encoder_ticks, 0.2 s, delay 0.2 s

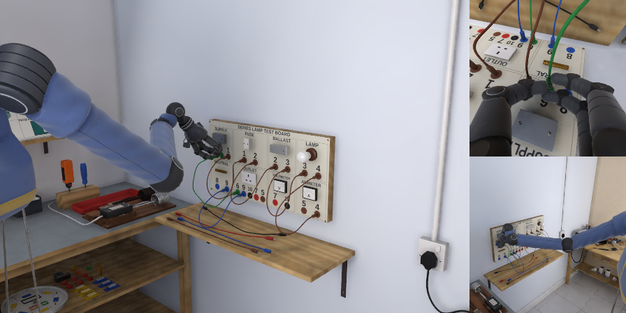R joints 50 16 -41 71 63 -92 -105, 1063 -333 1089, 46 -45 -76, 44 86 -25, 0, tips 0 -11 159, 15 14 164, -15 0 156. Torso joints 887. Base. Camera -831 -1059 1577, 92 31 -24, 32 -95 -1
2617,2236,1577,2856,2765,996,853,0,0,-11,159,15,14,164,-15,0,156,887,0,0,2048

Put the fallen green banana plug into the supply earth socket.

2615,2227,1598,2846,2753,1010,848,0,0,6,146,15,-10,149,-15,-5,152,887,0,0,2048
